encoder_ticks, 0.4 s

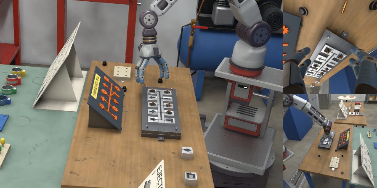R joints 46 33 105 23 48 153, 707 -333 98, 17 23 -96, -82 57 0, 106, tips 18 -59 147, 18 63 147, -18 63 147, -18 -63 147. Torso joints 396. Base. Camera 2455 261 967, -83 -30 -46, -38 92 8
2572,2420,3245,2305,2588,3786,106,18,-59,147,18,63,147,-18,63,147,-18,-63,147,396,0,0,2048

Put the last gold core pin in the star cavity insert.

2568,2431,3217,2190,2653,3512,83,18,-52,147,18,46,147,-18,46,147,-18,-46,147,396,0,0,2048
